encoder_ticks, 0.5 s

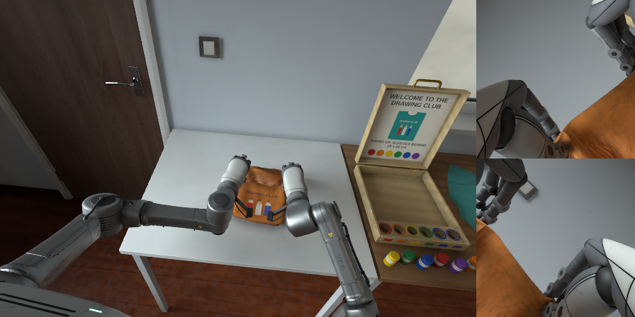R joints 22 46 -7 112 -164 40 -156, 720 -289 181, 77 -2 -64, 63 19 75, 0, tips 16 38 135, 25 54 136, 3 55 137, -11 52 131. L joints 65 15 -76 89 -23 -76 85, 723 -135 182, 77 -2 -64, -62 22 -75, 2, tips 17 -41 134, 18 -60 136, 6 -58 136, -11 -52 132. Torso joints 633. Base. Camera 68 -180 863, 71 7 -70, 14 -99 4
2293,2568,1973,3323,184,2505,277,0,16,38,135,25,54,136,3,55,137,-11,52,131,2782,2220,1181,3061,1791,1180,3012,2,17,-41,134,18,-60,136,6,-58,136,-11,-52,132,633,0,0,2048

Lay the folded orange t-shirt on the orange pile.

2194,2499,2025,3362,180,2472,198,0,20,71,120,20,35,127,5,43,130,-11,52,131,2733,2212,1144,3088,1738,1142,3032,0,21,-73,119,21,-38,127,5,-47,130,-11,-52,132,633,0,0,2048
